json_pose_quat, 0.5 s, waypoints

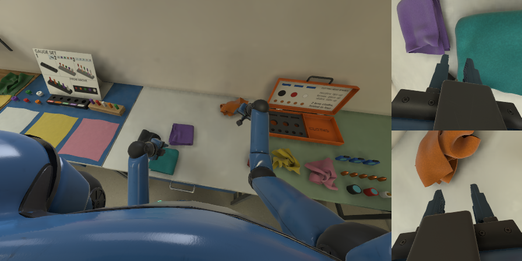R 692 -155 892, 48 20 -86, -26 -90 -35, 48. L 401 239 875, 47 -16 -87, -82 27 -50, 29. Base. Head 10 58. Camera 98 12 1598, 52 9 -85, 17 -98 0
{"right": {"position": [0.692, -0.155, 0.892], "rotation": [0.146, -0.948, 0.172, -0.225], "gripper": 0.048}, "left": {"position": [0.401, 0.239, 0.875], "rotation": [0.150, -0.566, 0.782, -0.211], "gripper": 0.029}, "base": [0.000, 0.000, 0.000], "head": [0.174, 1.013]}

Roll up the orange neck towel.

{"right": {"position": [0.700, -0.164, 0.880], "rotation": [0.260, -0.890, 0.304, -0.220], "gripper": 0.040}, "left": {"rotation": [0.152, -0.566, 0.781, -0.213]}, "head": [0.191, 1.015]}
